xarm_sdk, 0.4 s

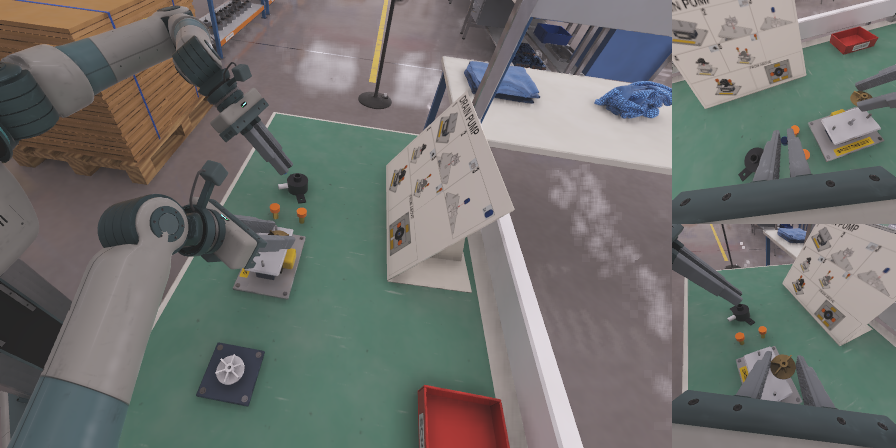R 582 165 130, 38 62 -69, 85 -52 0, 45. L 543 355 142, 66 -13 -74, -19 -98 0, 13. Base. Camera 714 -188 590, -4 66 -75, 98 16 8
right.set_servo_cartesian([582.3, 165.0, 129.7, 179.9, -46.6, 58.7])
right.set_gripper_position(298)
left.set_servo_cartesian([542.9, 354.9, 141.9, 179.8, -42.1, -10.5])
left.set_gripper_position(85)
base.move(0.0, 0.0, 0.0)

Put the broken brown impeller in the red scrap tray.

right.set_servo_cartesian([678.2, 95.6, 130.0, 179.9, -45.2, 50.1])
right.set_gripper_position(260)
left.set_servo_cartesian([543.1, 354.5, 142.0, 179.8, -42.0, -10.5])
left.set_gripper_position(0)
base.move(0.0, 0.1, 0.0)
